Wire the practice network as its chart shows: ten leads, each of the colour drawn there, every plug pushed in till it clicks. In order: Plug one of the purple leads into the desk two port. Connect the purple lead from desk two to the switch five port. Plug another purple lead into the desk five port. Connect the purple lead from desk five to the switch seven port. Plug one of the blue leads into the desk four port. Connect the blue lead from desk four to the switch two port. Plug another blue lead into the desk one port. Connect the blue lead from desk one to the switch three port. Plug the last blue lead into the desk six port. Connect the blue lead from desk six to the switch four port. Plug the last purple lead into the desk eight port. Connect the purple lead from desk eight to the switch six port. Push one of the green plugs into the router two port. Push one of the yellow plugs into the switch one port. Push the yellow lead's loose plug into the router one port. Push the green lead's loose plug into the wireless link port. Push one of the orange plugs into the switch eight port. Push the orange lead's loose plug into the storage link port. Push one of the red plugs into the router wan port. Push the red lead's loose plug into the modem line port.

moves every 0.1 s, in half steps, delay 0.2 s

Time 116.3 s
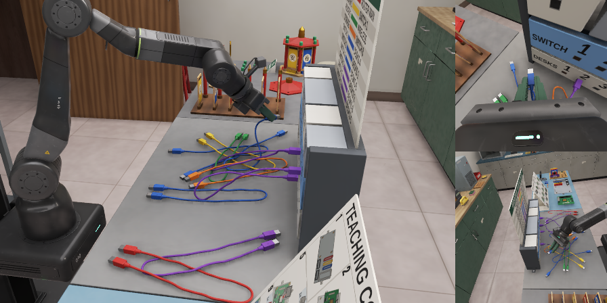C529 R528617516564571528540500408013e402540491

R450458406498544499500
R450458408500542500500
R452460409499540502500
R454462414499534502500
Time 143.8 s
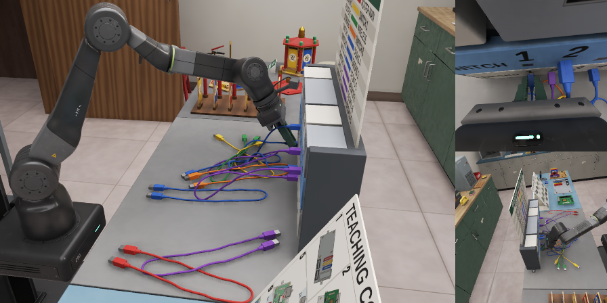C529 R545632504553584492486500401013e428552500

R513502497
R509500498
R504500499
R501500498
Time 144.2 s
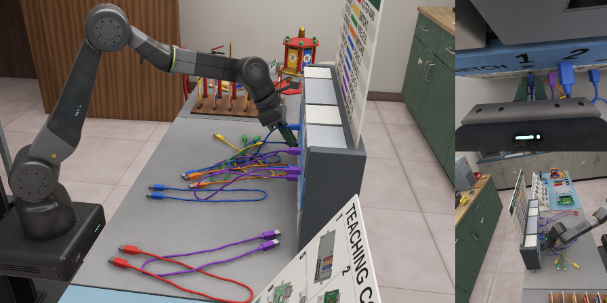C529 R545632504553585492486500401013e428552500

R496500499
hold
hold
R496498499500500500510
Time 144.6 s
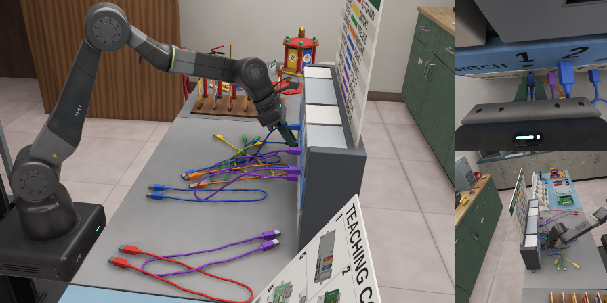C529 R545632504554584492486500401013e427552499

hold
hold
hold
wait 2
R496496499
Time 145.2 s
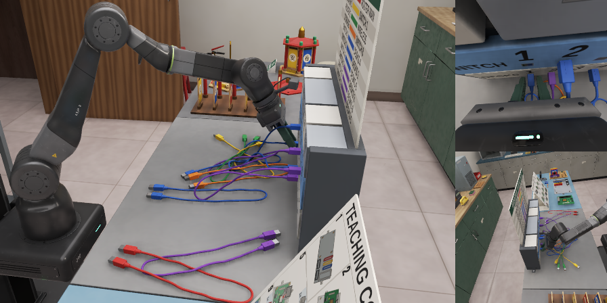C529 R545632504554584492486500401023e427551499

R488484499
R477468502
R460444504
R445428504
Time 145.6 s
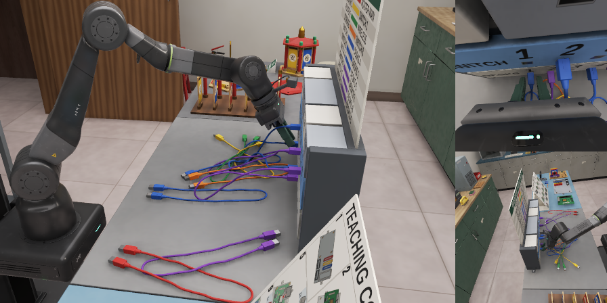C529 R543630504554584492486500401023e426551499

R433418503
R428422500500506500500
R425434493501528502500
R429452488501548502500
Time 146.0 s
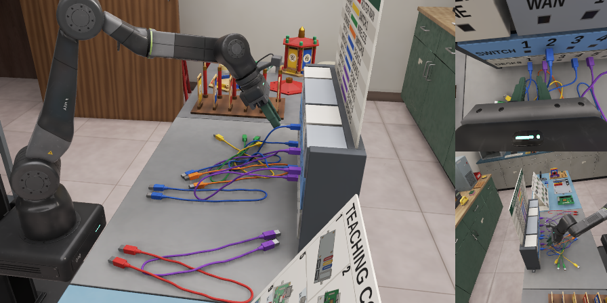C529 R531615505554584492486500401023e414544497

R440474486501560502500
R448490486499566502500
R454498486499568502500
R455500484501568502500
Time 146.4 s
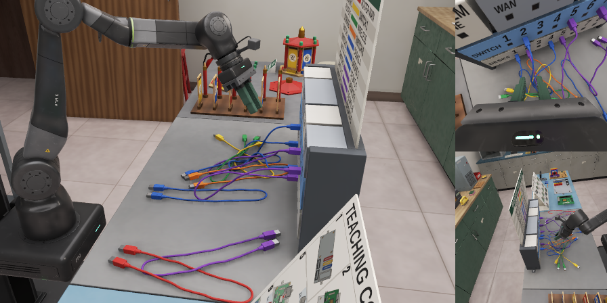C529 R517606502547585475452501412023e402540496

R453502482503568503500
R451502481501566502500
R453502482502566501500
R454504480502568501500
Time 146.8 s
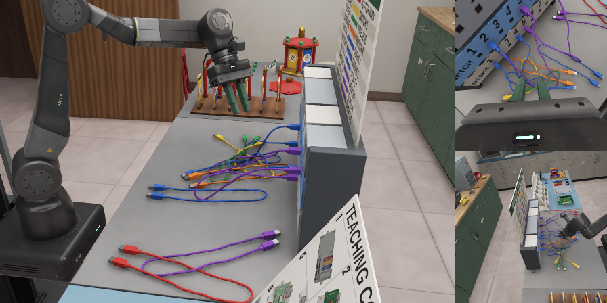C529 R508607499528586457416500446023e404541499

R454504480502568501500
R454504480502566501500
R453504482504566501500
R451504481504566501500
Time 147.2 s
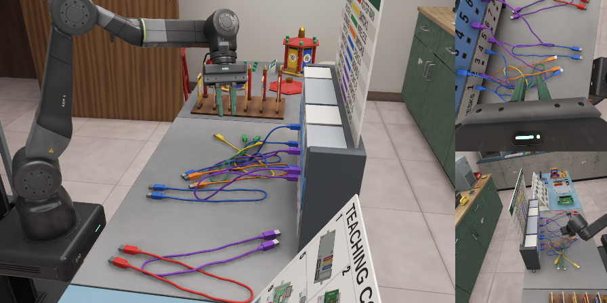C529 R498608495504586450400500493023e408543500

R452504479502568501500
R454506480502568501500
R453508482502566499500
R453512482501564498500
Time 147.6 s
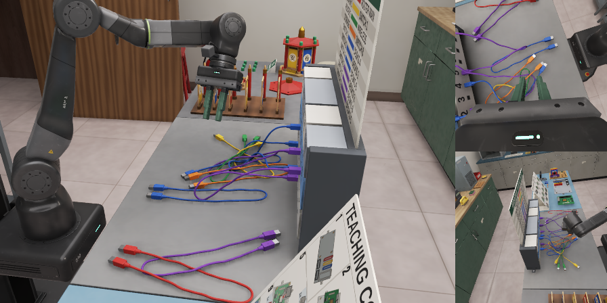C529 R488609491480587456409500541023e411543499

R452522479501560498500
R455532482502552501500
R470536488502532501500
R487534495500514500500
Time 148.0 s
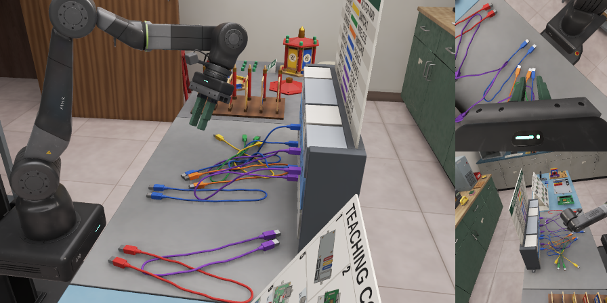C529 R478613487463588470437500577023e410543495

R496522499
hold
R498498499501500498500
hold
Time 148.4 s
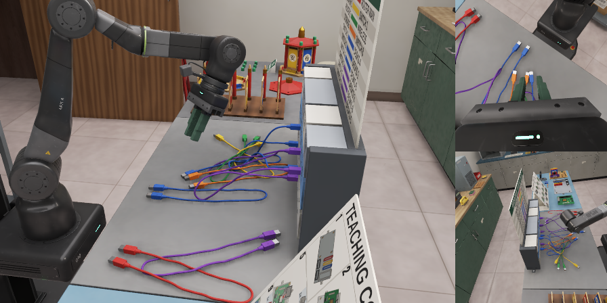C529 R476619486460588474445500584023e411543494

R500500500
R505510503
R512520509
R523534516502500499500
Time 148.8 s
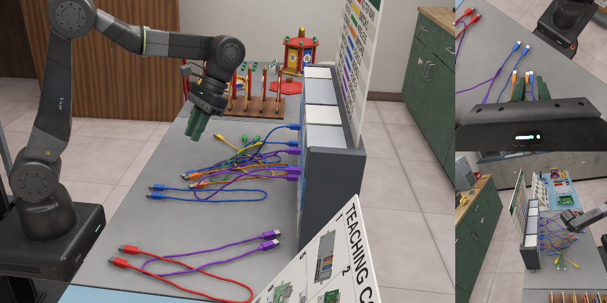C529 R476619486461588474445500584023e410543494

R530546518503500495500
R530556518503500495500
R525560517504500493500
R517564513504500493500
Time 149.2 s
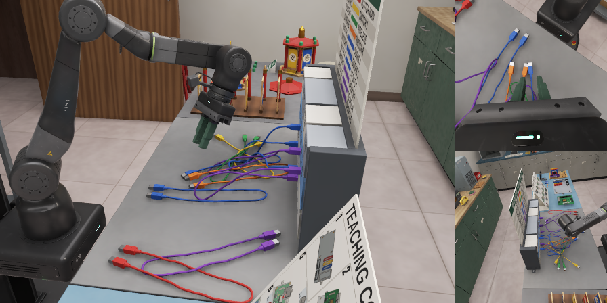C529 R482627490462589476445500584023e416545496

R509562506
R499550498
R486534490
R468516479
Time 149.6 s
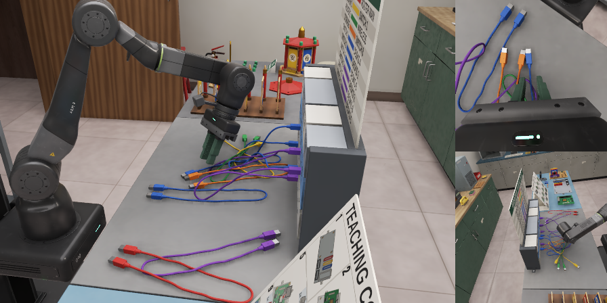C529 R485641492465591477445500584023e421548498

R456504472501500498500
R456498472
R466500479
R476502488
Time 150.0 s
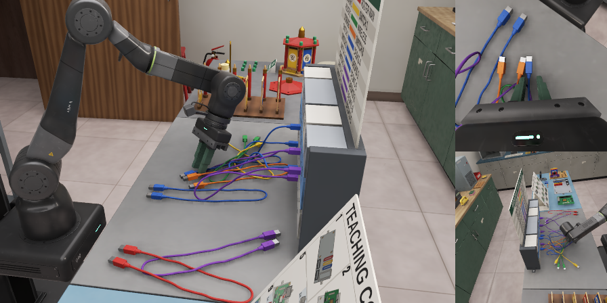C529 R478644488466591478445500584023e419546496

R484504492
R488504497501502502477
R492504500501502502500
R492502500
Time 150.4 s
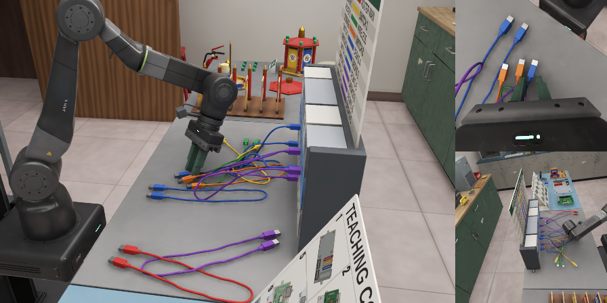C529 R475644485467592477445501584023e415544494

R492502500
hold
hold
hold
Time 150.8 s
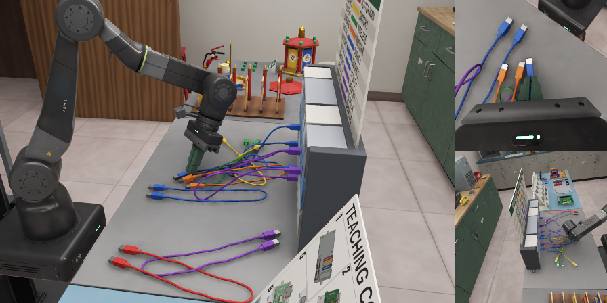C529 R474645485466591478446500584002e415544494

R491502510
R485500519
R481500524
R484500523500500500524
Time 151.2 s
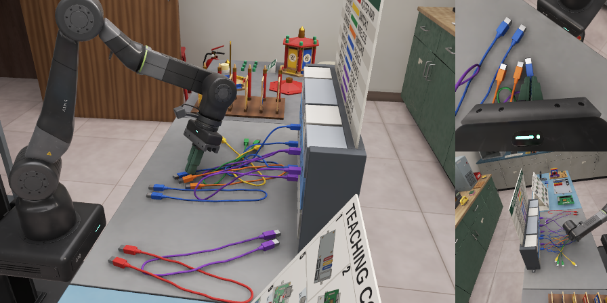C529 R473644487466591478446500584002e414544495

R488500513
R495500505
hold
hold
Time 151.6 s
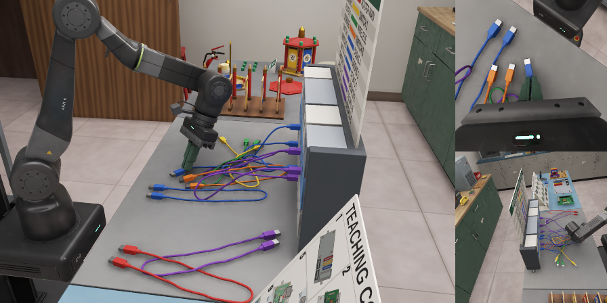C529 R471644490466591478446500584002e412544496

hold
R498496499499500502500
R498482499493498511500
R497466497486496521500
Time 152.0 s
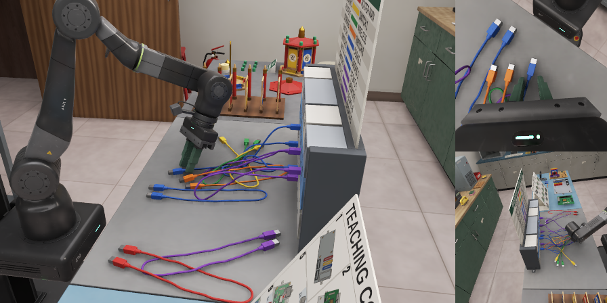C529 R471645490466591478446500584026e412544496

R489462493483496526500
R483466487483496526500
R486478490490498516500
R495490497497500505500
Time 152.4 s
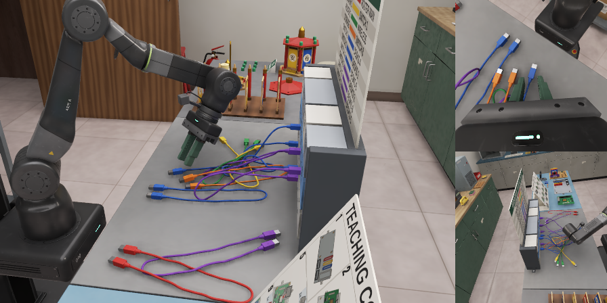C529 R469637489451581467443500582026e417546498

hold
hold
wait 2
R496502499
hold
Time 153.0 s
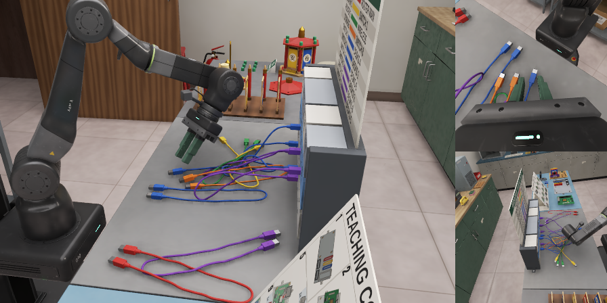C529 R469636488449579466443500582026e418546499

hold
hold
R495506497502504494500
R489514495505508487505
R487518495512514476500
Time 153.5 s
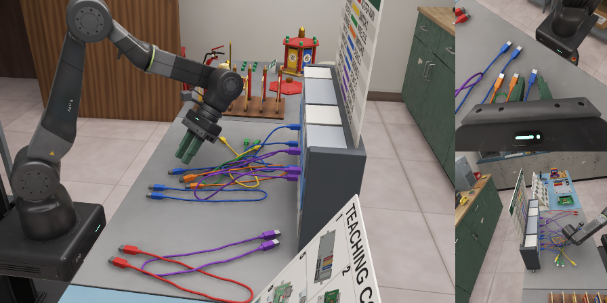C529 R468637488449579466444500583026e418546499

R486520496516518471506
R488522497512514476500
R492524498508510486500
R496520499504504493500
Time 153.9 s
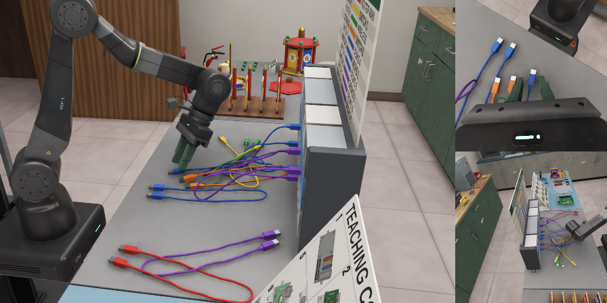C529 R466642487462590479454501589032e409542494

R498512499501500496468
R498506499
R498502499500500500500
hold
